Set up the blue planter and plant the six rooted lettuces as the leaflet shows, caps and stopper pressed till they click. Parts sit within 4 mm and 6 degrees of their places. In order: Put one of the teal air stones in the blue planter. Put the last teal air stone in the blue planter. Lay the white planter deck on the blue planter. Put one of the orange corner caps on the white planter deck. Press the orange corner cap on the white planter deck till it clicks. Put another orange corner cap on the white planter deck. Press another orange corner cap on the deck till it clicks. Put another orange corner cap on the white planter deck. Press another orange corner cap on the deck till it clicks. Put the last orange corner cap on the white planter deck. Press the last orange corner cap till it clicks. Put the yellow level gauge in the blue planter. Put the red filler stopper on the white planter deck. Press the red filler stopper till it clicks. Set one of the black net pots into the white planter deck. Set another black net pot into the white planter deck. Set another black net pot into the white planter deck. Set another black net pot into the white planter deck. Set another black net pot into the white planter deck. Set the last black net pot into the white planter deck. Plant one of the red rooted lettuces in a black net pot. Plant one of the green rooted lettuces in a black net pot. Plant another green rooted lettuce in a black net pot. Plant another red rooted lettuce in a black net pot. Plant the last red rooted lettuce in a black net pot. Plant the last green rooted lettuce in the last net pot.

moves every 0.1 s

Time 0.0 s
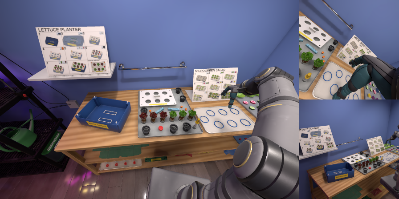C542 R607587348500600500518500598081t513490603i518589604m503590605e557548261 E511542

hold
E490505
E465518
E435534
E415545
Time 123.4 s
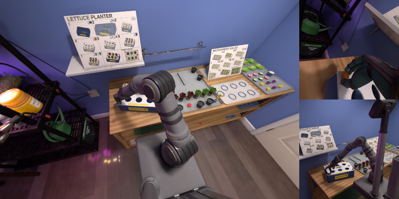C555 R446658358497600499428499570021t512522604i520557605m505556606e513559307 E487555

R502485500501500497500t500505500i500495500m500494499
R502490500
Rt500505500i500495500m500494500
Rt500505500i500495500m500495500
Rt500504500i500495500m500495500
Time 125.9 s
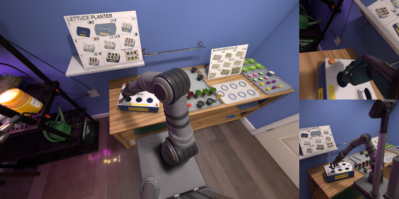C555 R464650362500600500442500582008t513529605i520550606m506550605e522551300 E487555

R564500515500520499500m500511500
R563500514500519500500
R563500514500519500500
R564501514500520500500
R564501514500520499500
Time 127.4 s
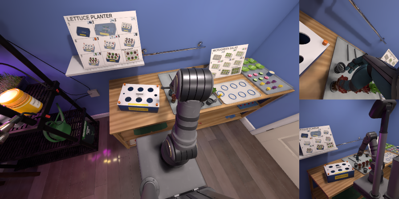C555 R552651379500600500533500595030t513518604i520560606m506560605e536549299 E487555

R564499506500520500500
R565500505500520500500
R565499504500520500500
R564500502500519499500
R564500502500519499500
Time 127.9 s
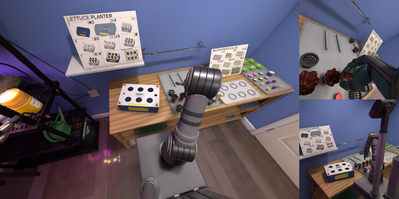C555 R582651380500600499561501579030t513518604i520560606m506560605e545552304 E487555

R564500502500519499500
R565500500500520500500
R564500499501520500500
R564500499501520499500e527518511
R564501499500519499500e528521512
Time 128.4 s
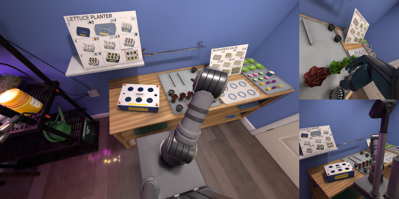C555 R612651380499600500582501557030t513518604i520560606m506560605e557559310 E487555

R565500499500519499500e529525512
R564500499500519499500
R564500499500519499500
R564500500500519499500
R561502500501519499500
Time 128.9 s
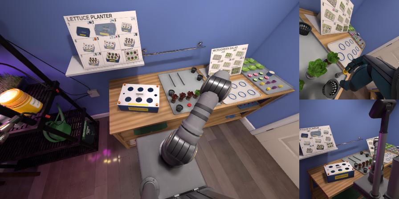C555 R639651380499600499595501532030t513518604i520560606m506560605e570573315 E487555

R546509500501514499500
R529516500501509499500
R513514500500504499500
hold
hold
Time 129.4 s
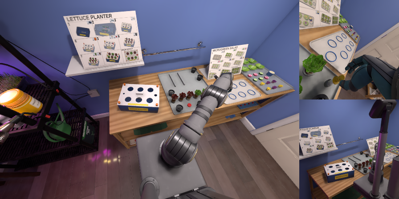C555 R655656379500600500599500515030t513518604i520560606m506560605e577588318 E487555

R500499501
hold
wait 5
R499499500
hold
hold
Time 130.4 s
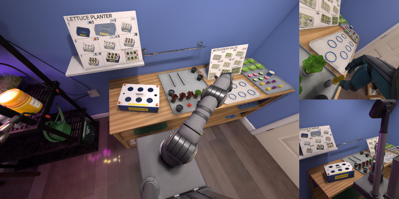C555 R655656379500600500599500515030t513518604i520560606m506560605e577588318 E487555

hold
R498504500
R497508499t500503501i500497500m500497500
R497513499t500503500i500497499m499498499
R499515500t500507499i500495499m499496499
R500516500t500502500i500498500m500499500
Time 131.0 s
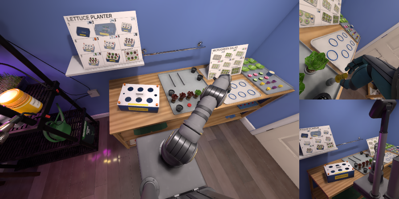C555 R654660379500600500599500515024t513521604i520557605m505558605e577589319 E487555

R500515500t500504499i500498500m500498500
R499510500t499499500i500501500m500500501
Ri500501500
hold
Rt500501501i500498501m500497500
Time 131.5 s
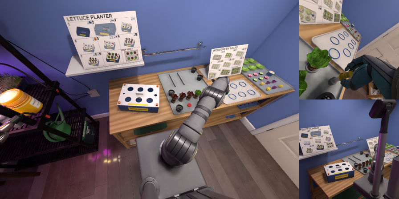C555 R654664379500600500599500515022t512522604i520557605m505557606e577591320 E487555

Rt500503500i500496500m500494499
Rt500504501i500494500m500494500
Rt500505500i500493500m500495500
Rt500504500i500494500m500495500
Rt500506500
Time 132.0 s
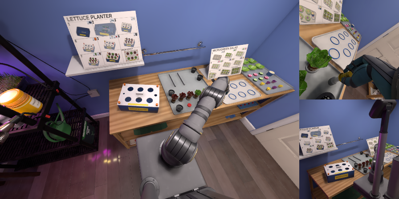C555 R654664379500600500599500515010t513526605i520549606m505550606e577591320 E487555

Rt500504499m500499499
Rt501508497i499497498m500498498
Rt501511496i499495498m500496498
Rm500495498
Rt501510497i499494498m500494498
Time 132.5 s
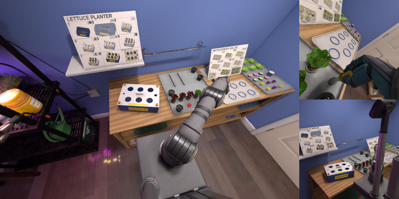C555 R654664379500600500599500515008t513529604i520549605m505549605e577591320 E487555

hold
hold
R500487500
R500473500
R499463500
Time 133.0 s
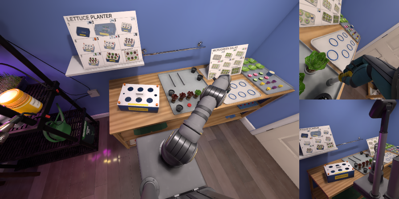C555 R654659379500600500599500515007t513529604i520548605m506549605e577589319 E487555

R498461500
R494461500500499500500
R487462500500497500500
R474466501500493500500
R461471501500490500500
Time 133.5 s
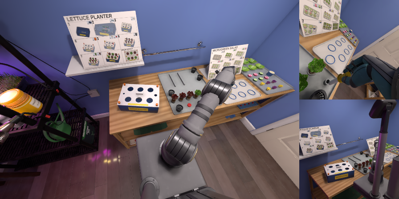C555 R648642379500600500598499520007t513529604i520548605m506549605e573577316 E487555

R449480502500487500500e474456482
R440488501500485500500
R436493502500483501500
R434495502500483501500
R435496502500483501500
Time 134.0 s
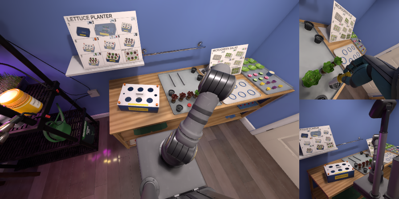C555 R621637380501600501590499544007t513529604i520548605m506549605e560558307 E487555

R435496501500483500500
R435496501500483500500
R435496502500483500500
R435496502500483501500
R436496502500482501500
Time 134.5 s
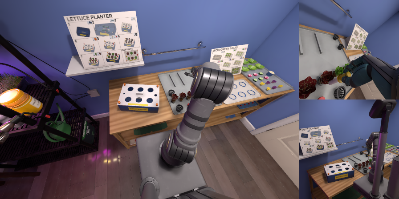C555 R591635381501600502575498567007t513529604i520548605m506549605e548549299 E487555

R436496502500483501500
R436496502500483500500
R435496502500483500500
R435496501500483500500
R435497501500483500500
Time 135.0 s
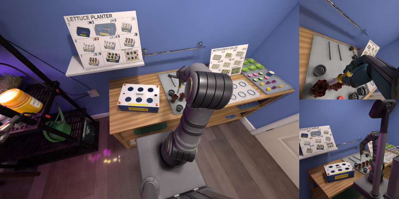C555 R561633381501600503553497585007t513529604i520548605m506549605e541546291 E487555

R436497502499483500500
R436496502500483500500
R436496502500483501500
R436496502500483501500
R437496502500483500500
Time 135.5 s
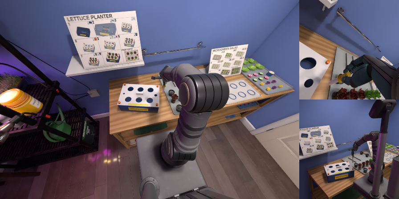C555 R531631382500600503529497596007t513529604i520548605m506549605e536545288 E487555

R436496502500482500500
R436496501500482500500
R436496502500483501500
R436496502500483500500e494505513
R436496502501483500500e494506515
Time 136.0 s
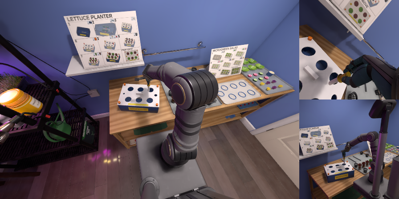C555 R501629383500600503501497600007t513529604i520548605m506549605e533546292 E487555

R437496502501483500500
R436496501500483501500
R436496502500483501500
R436496502500483501500
R437497502501483500500
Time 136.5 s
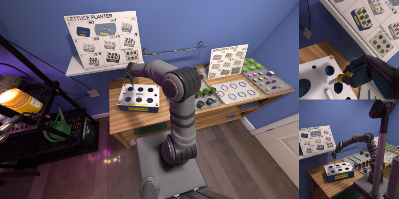C555 R471628383499600503474497597007t513529604i520548605m506549605e528550301 E487555

R439502501501483500500
R443509501501484501500
R461520501500489501500
R479526501500494501500
R494520501
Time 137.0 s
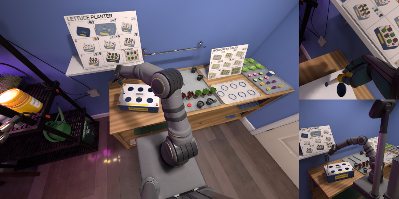C555 R451635383499600503457497590007t513529604i520548605m506549605e520559310 E487555

hold
hold
hold
Rt502510497i499496499m499494497
hold
R501500500
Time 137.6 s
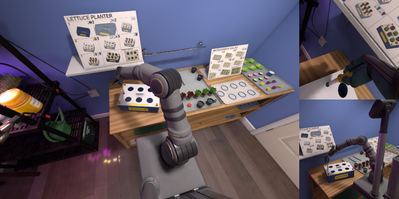C555 R451636384498600503457496590007t514529604i521548605m505549605e519559311 E487555

hold
hold
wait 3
Rt500510497m500495498
R502499501
hold
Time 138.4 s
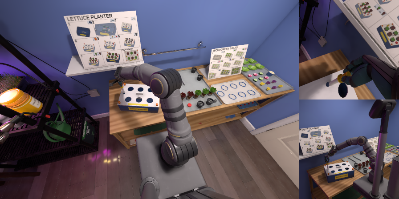C555 R451636383498600503457496590007t514529604i521548605m505549605e519559311 E487555

hold
hold
R501501499499500502500
R502502498499500504500
R502502499499500504500
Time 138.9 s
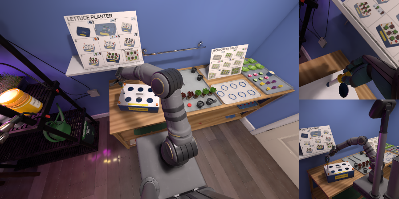C555 R452637383495600502457496590007t514529604i521548606m505549605e520559311 E487555

hold
hold
Rt499510497
hold
hold
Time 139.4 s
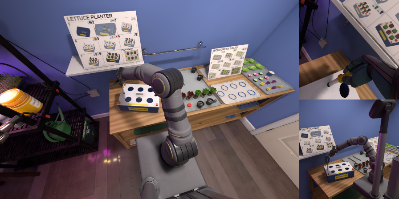C555 R451637383494600502457496590007t513529604i521548605m505549605e520559311 E487555

hold
R501503499
R500507499
R500510499
R500511499
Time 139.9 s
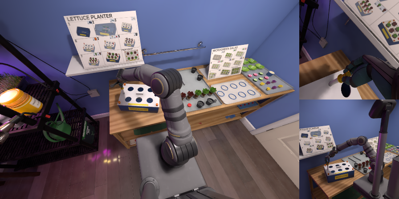C555 R451640383494600502457496590007t513529604i521548605m505549605e520559311 E487555

R501507500
hold
hold
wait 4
R501510500
R501521500
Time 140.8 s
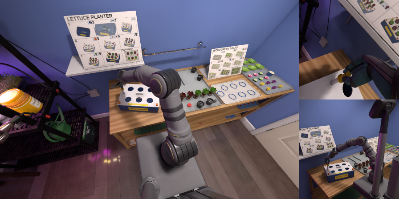C555 R451643383494600502457496590007t513529604i521548605m505549605e519560312 E487555

R501530500
R501531500
R501526500
R501519500t500507498i499496499m500496498
R501510500t500502499i500499499m500499499
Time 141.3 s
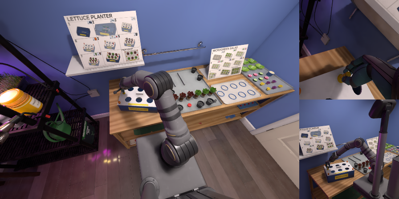C555 R452655383494600502457496590007t513529604i521548606m505549605e513564313 E487555

R501504501t500499500i500501500m500501500
Rt500499500i500502500m500501500
Rt500498500i500502500m500502500
Rt500498500i500503500m500503500
Rt500494500i500507500m500506500
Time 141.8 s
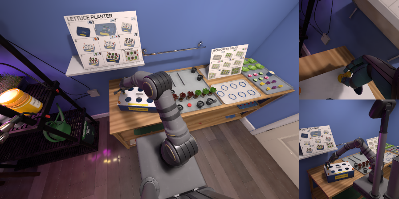C555 R451656383494600502457496590013t513526604i521551605m505552605e513565313 E487555

hold
Rt500497500
Rt500499500i499502500
hold
Rm501501500
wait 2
R501484500e511495501
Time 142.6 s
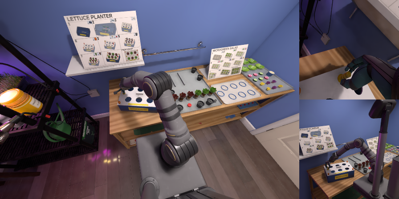C555 R451656383494600502457496590023t512522604i520557605m506557605e513565313 E487555

R504471499500501500500t500497500i500503500m500503500
R521470498500507500500t500492500i500508500m500508500
R540483495499514500500t500489500i500511500m500511500
R555496494499519500500
R560503494499521500500
